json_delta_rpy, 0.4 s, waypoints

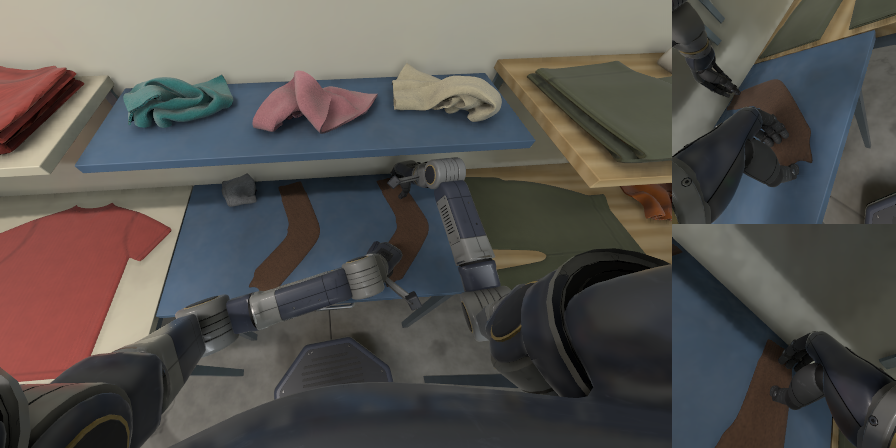R 569 -295 853, 7 0 -100, 100 7 7, 36, tips 15 21 125, 21 72 126, 4 72 126, -12 73 121, -28 75 109. L 324 -189 816, 3 -3 -100, -69 72 -4, 42, tips 15 -18 125, 21 -76 126, 4 -75 125, -12 -76 122, -27 -78 109. Base. Head -10 58. Camera 100 -13 1463, 52 -9 -85, -17 -99 0

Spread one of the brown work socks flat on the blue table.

{"right": {"position": {"x": 0.5, "y": -0.9, "z": -0.2}, "thumb": {"thumb_x": -0.1, "thumb_y": 0.0, "thumb_z": 0.3}, "index": {"index_x": -0.1, "index_y": -0.4, "index_z": 0.3}, "middle": {"middle_x": 0.0, "middle_y": -0.1, "middle_z": 0.0}, "ring": {"ring_x": 0.0, "ring_y": 0.4, "ring_z": 0.0}, "little": {"little_x": 0.1, "little_y": 0.3, "little_z": 0.0}}, "left": {"position": {"x": 0.0, "y": 0.0, "z": -2.0}, "rotation": {"roll": -0.1, "pitch": -0.3, "yaw": 0.3}, "grip": 0.30, "thumb": {"thumb_x": -0.1, "thumb_y": -7.0, "thumb_z": 0.1}, "index": {"index_x": 0.0, "index_y": 9.4, "index_z": 0.0}, "middle": {"middle_x": 0.0, "middle_y": 6.8, "middle_z": 1.0}, "ring": {"ring_x": 0.0, "ring_y": 9.6, "ring_z": 0.0}, "little": {"little_x": -0.1, "little_y": 9.4, "little_z": 0.0}}, "base": {"forward": 0.0, "left": 0.5, "turn_left": 0.0}, "head": {"pan": 0.5, "tilt": -0.1}}
